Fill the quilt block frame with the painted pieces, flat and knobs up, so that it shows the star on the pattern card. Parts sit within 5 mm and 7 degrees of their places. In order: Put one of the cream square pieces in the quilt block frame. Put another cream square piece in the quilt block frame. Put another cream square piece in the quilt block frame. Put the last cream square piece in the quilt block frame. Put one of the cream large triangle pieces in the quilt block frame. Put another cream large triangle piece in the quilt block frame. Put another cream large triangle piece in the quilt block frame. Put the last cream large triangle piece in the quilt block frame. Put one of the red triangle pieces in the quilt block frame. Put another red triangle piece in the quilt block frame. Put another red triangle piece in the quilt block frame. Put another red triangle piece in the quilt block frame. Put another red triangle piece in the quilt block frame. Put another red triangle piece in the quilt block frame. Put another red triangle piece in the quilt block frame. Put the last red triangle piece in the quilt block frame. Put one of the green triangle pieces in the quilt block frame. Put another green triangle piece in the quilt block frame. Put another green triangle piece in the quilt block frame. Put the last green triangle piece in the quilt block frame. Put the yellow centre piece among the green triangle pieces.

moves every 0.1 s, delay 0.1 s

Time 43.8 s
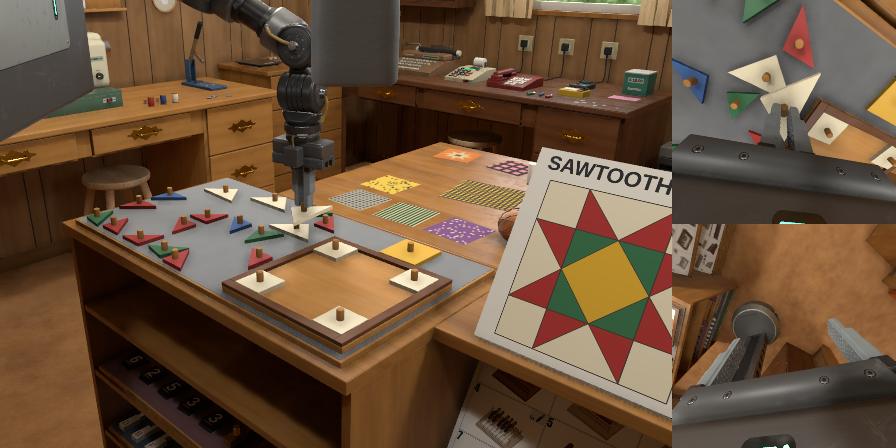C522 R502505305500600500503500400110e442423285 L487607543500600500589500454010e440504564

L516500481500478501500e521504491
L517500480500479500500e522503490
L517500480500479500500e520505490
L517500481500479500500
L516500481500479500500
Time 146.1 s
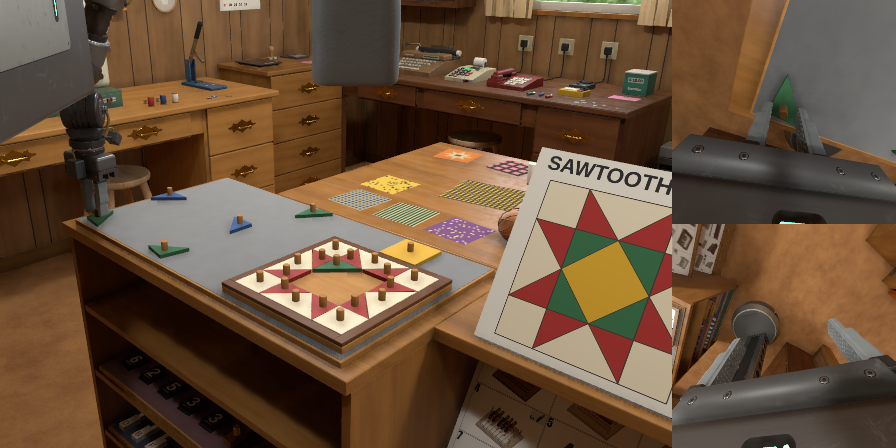C522 R502505305500600500503500400110e442423286 L375621569500600500583500445031e401495570

L500501500
hold
hold
hold
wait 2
Re500500499 L500486500e495483500
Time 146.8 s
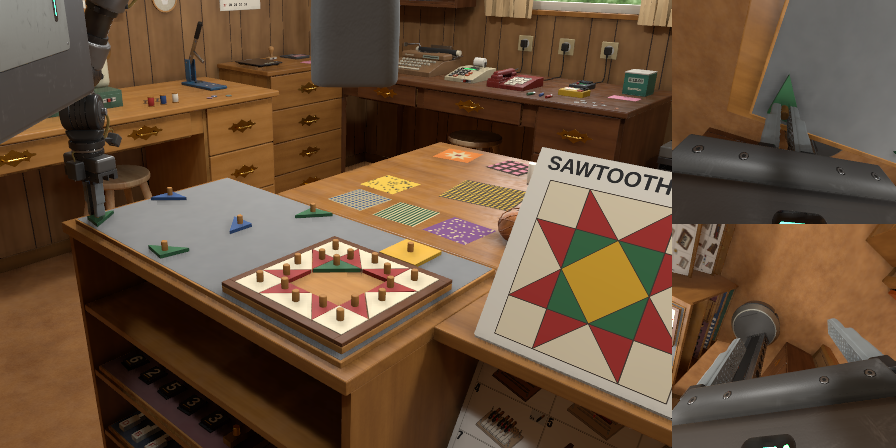C522 R502505304500600500503500400110e442423286 L375622569500600500583500445010e402495570

L503472498e489465499
L513462490501499500500e491452498
L528465480e494454496
L540476472500499500500e497465496
L547487468499499500500e499479497
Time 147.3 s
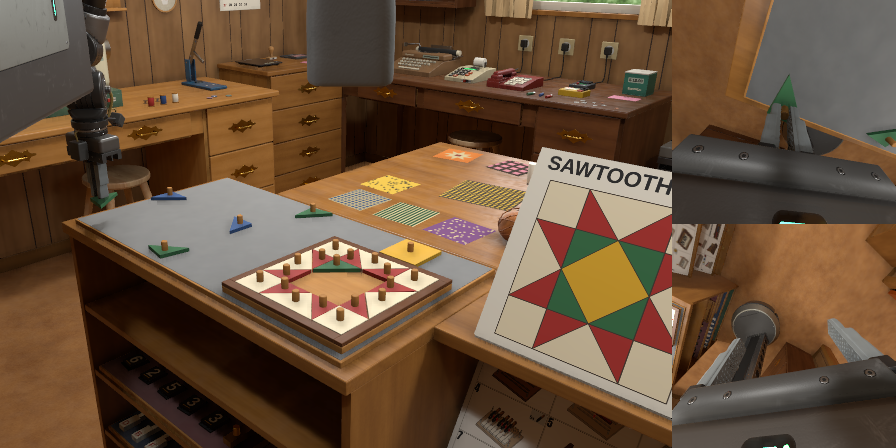C522 R502505304500600500503500400110e442423285 L381609565500600501584501446010e399481570

L550496465499498500500
L549500466
L549501466
L549500465500499500500
L549500464500498500500
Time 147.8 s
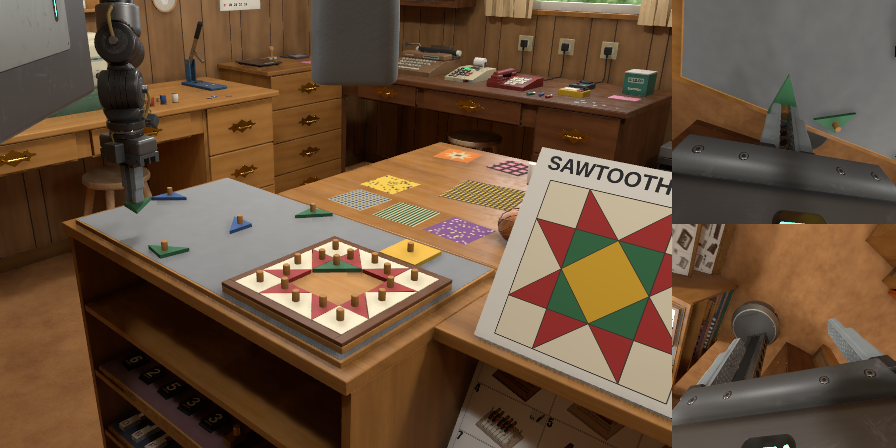C522 R502505305500600500503500400110e442423285 L404607548500600500585500447010e400476569

L549500465
L550501465
L549500466499499500500
L549501465499498500500
L549500465
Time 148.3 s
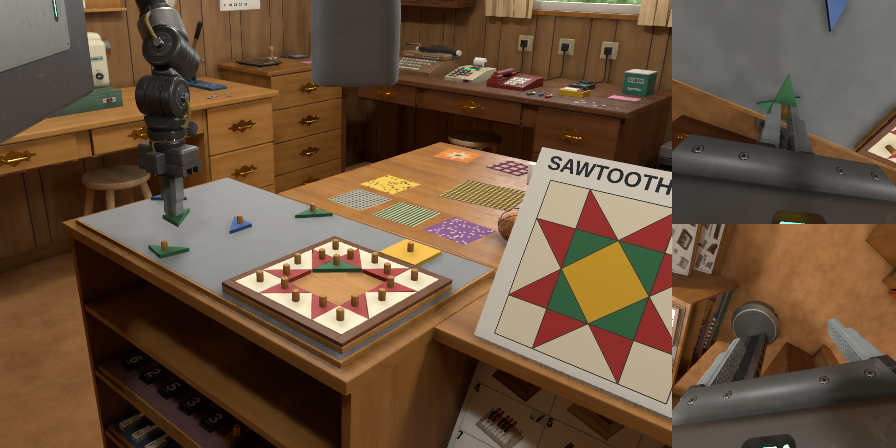C522 R502505305500600500503500400110e442423285 L428607531500600500586500449010e406489571

L549500466501499500500
L549500466501499500500e548549488
L549500465e556545483
L549500466501498501500e560538479
L549500465e562531475
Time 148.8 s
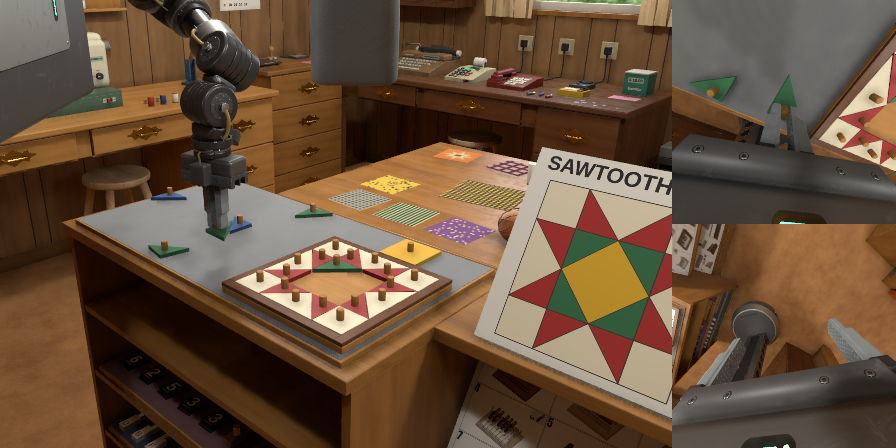C522 R502505305500600500503500400110e442423285 L451607515501600500587499451010e425511567

L548501465e563519473
L548501465500499500500e563506471
L548500466e562496469
L548501466500498500500e560489468
L544504468e554487467
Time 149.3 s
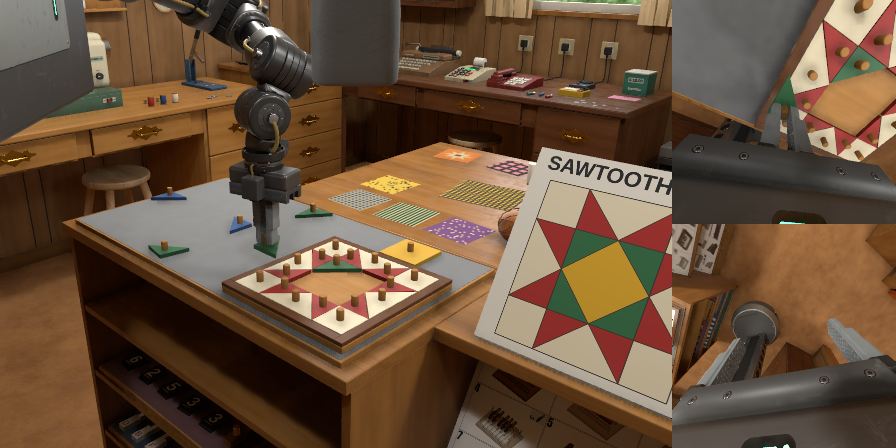C522 R502505305500600500503500400110e442423285 L475607498500600500588500453010e455519554

L535508475e539493472
L524511484500499500500
L511509492
hold
L500501500
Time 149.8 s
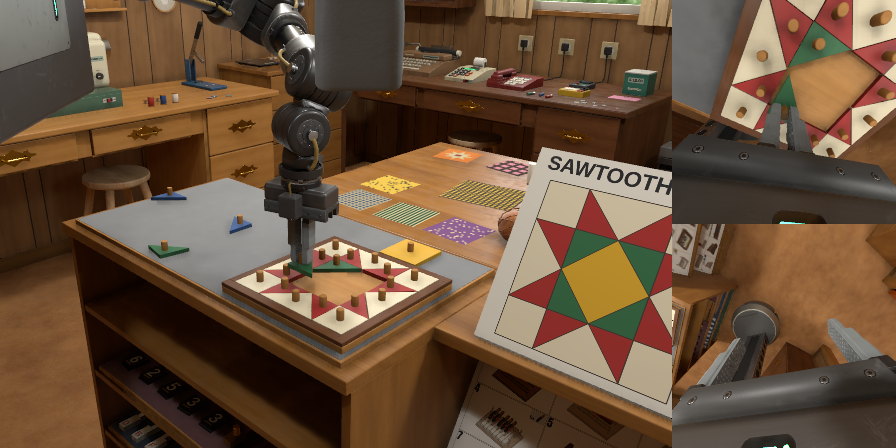C522 R503505304500600500503500400110e442423285 L488611489499600500589501455010e472517542

hold
hold
L500508499
L499516500
L499519500
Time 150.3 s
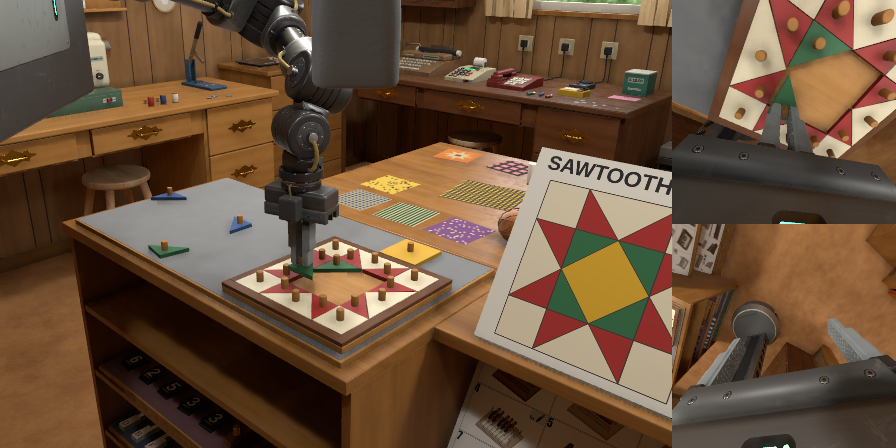C522 R502505304500600500503500400110e442423285 L488613489499600500589501455010e472518541

L499516501
L498511500
L497506500
L498502500
L499501500500500500514
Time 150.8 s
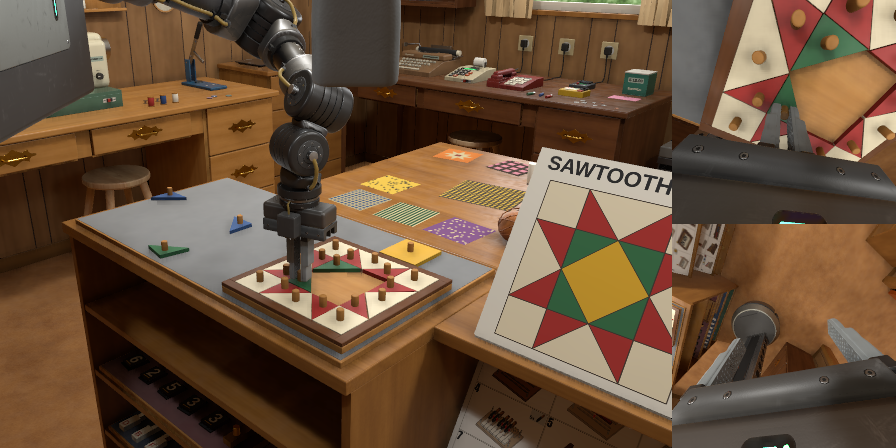C522 R502505305500600500503500400110e442423285 L487618489500600500589500455010e471522540

L500501500500500500513
hold
hold
hold
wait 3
L500486500
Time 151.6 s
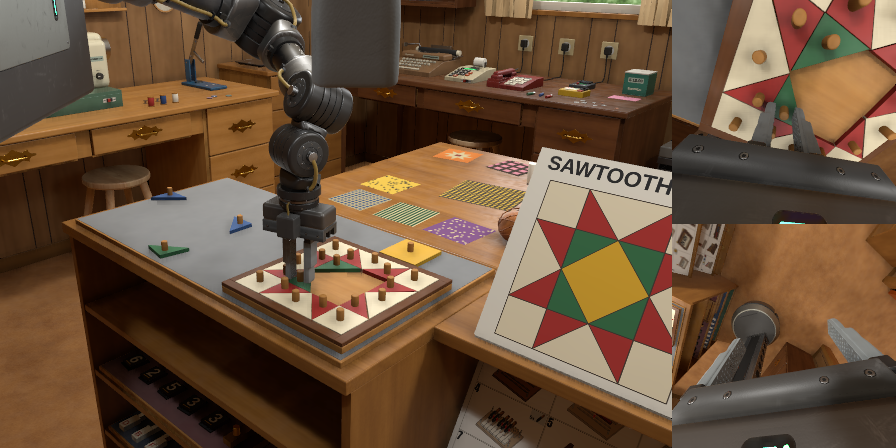C522 R502505304500600500503500400110e442423285 L487619489500600500589500455023e471522540

L498474502
L487473508
L473483515500499500509
L459493522
L453498527500499500500
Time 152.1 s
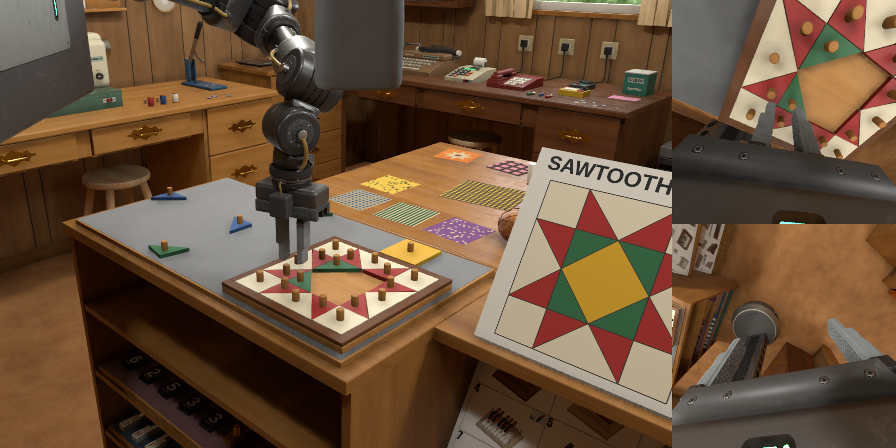C522 R503505304500600500503500400110e442423285 L483610491500600500589500455023e468517545

L450500528500499500500e460493530
L452500528
L452500527500499500500
L452500527
L450500527500499501500
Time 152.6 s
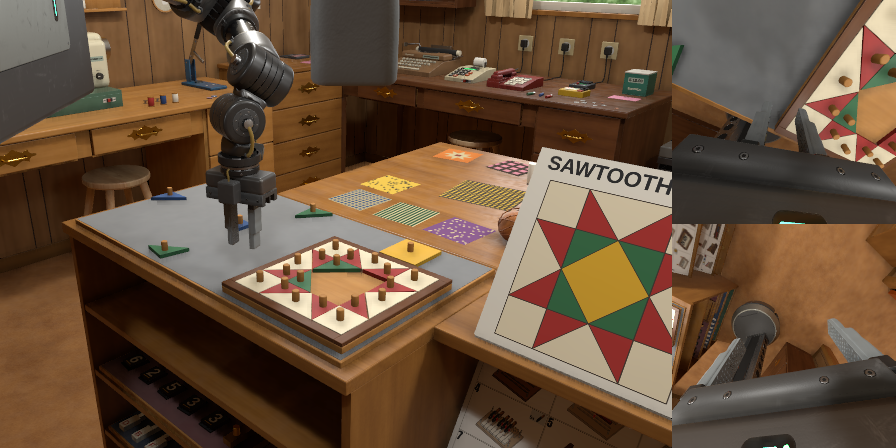C522 R502505305500600500503500400110e442423285 L460610504500600500590500457032e449514559

L451500527
L452500527500499500500
L451500528
L451501528500498500500
L453504526
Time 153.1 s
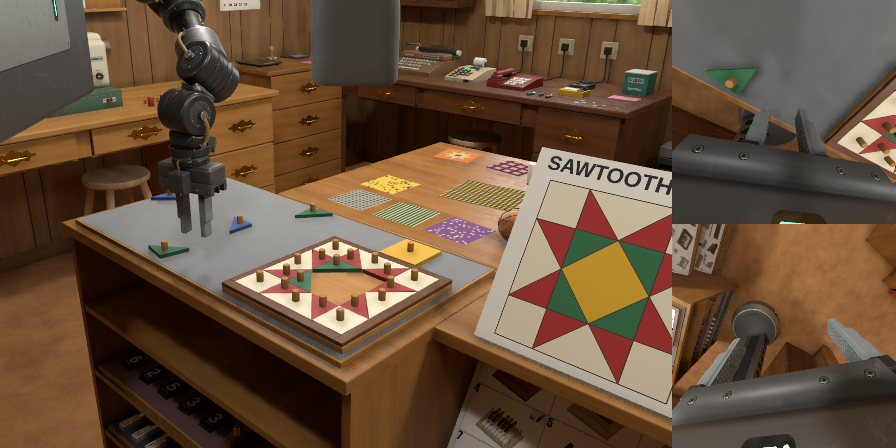C522 R502505305500600500503500400110e442423285 L437610517500600500591500458032e422506568

L465510520
L476515514
L489512507
hold
L500501500
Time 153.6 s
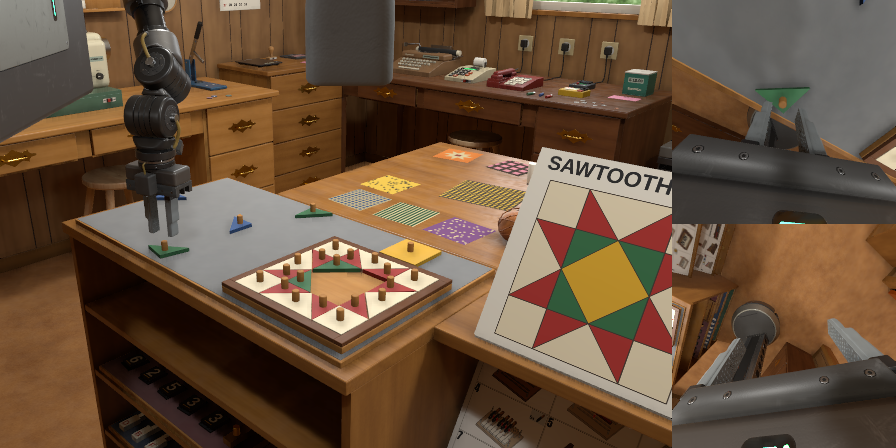C522 R502505304500600500503500400110e442423285 L421614526500600500591501459032e409498570

hold
hold
L499509500
L500517500
L500519500
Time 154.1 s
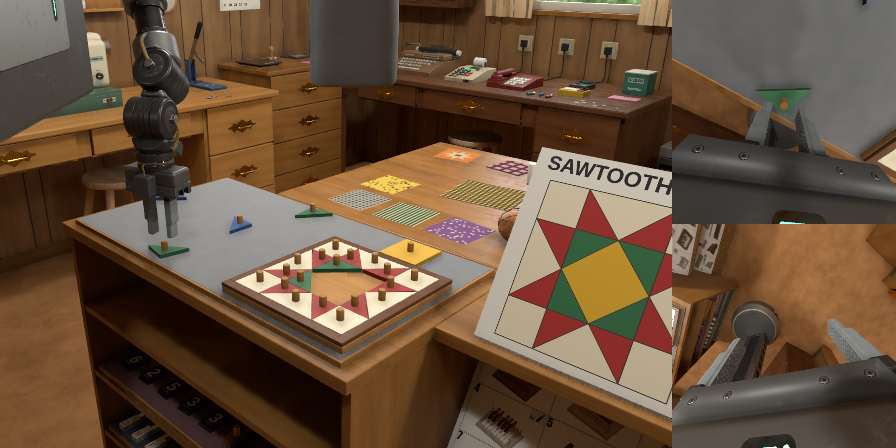C522 R502505304500600500503500400110e442423285 L421615526500600500591500459032e410499570

L500513500500500500468
L499507500
hold
L500501500
hold
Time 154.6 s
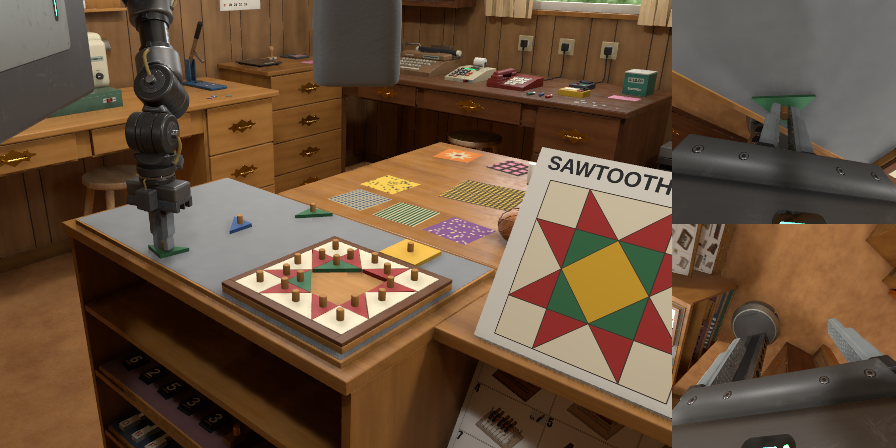C522 R502505305500600500503500400110e442423285 L421621526500600500591500459011e413503570

hold
hold
hold
L501486499
L504472498500499500500
L516463490500498500500
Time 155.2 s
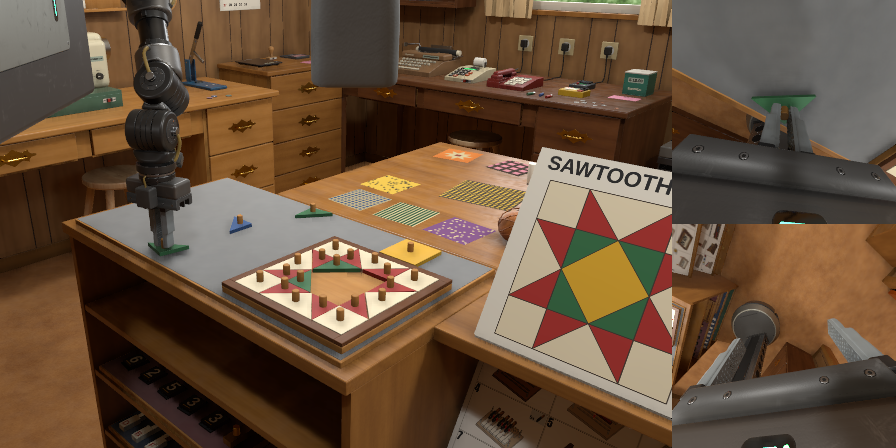C522 R502505305500600500503500400110e442423285 L421619526500600500591500459010e412503570

L530466480500497500500
L543476472500497500500
L550488470500497500500e554528491
L555497468500497501500
L556499468501497501500
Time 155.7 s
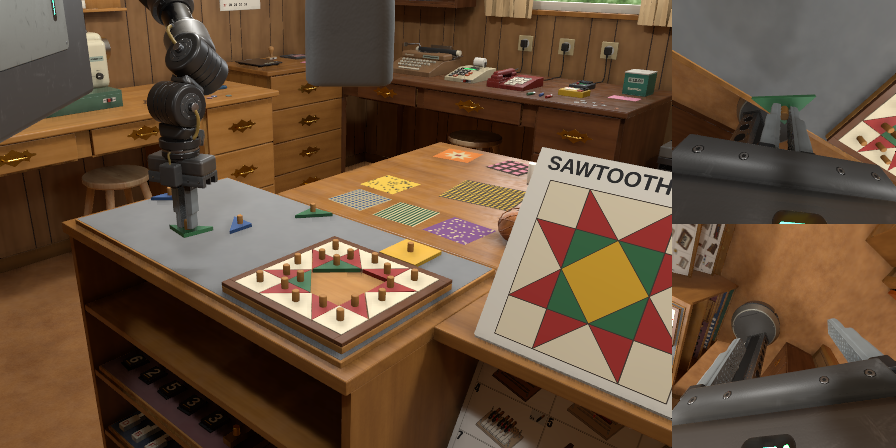C522 R502505304500600500503500400110e442423285 L438607515500600499593499464010e420504569

L555500466501497501500
L554499465501497500500
L553500466500497500500
L553500466500497499500
L553500466500497500500e554501465
